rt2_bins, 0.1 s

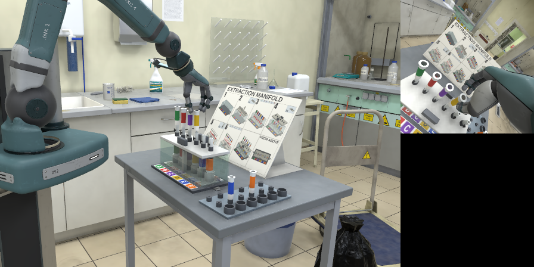R 279 458 238, 1 3 -100, 46 89 3, 29, tips 15 25 124, 24 69 125, 6 69 125. Base. Camera 827 -632 464, -43 87 -25, 89 45 3

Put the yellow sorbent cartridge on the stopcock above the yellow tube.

0 126 124 131 126 129 129 178 128 128 128 128 128 128 128 128 128 128 128 128
